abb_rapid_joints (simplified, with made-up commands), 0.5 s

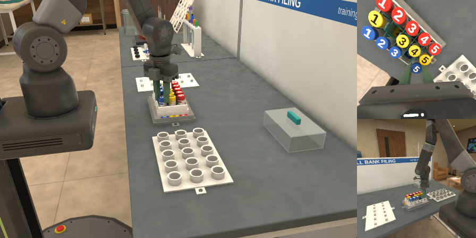R joints -25 41 116 2 22 -23, 393 86 85, 0 2 -100, 71 -70 -1, 26. Torso joints 526. Base. Camera 288 -889 502, 14 88 -46, 98 -18 -3
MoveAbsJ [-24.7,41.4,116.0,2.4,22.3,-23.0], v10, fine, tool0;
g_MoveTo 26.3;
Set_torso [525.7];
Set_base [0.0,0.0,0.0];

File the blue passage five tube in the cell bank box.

MoveAbsJ [-24.8,41.8,116.0,2.4,22.0,-23.0], v10, fine, tool0;
g_MoveTo 45.3;
Set_base [0.1,-0.1,0.0];
